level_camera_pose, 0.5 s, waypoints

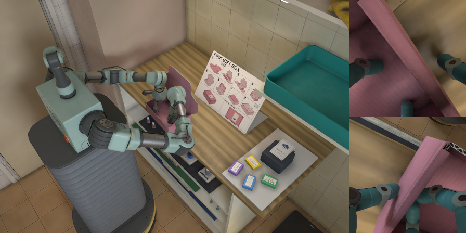R -45 1352 1113, 0 100 1, -57 -1 82, 19, tips 0 -19 143, 11 13 140, -9 13 140. L -147 1372 1278, -3 100 8, -53 -8 85, 79, tips 0 50 147, 34 -23 146, -43 -26 147. Base. Camera 2191, -4 76 65, 100 5 0
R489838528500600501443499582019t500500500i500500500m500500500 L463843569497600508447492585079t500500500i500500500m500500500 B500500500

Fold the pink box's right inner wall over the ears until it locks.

R491840528500600501443499582004t500515494i493489495m506489495 L462846569494599509448489585090i522494501m506500500
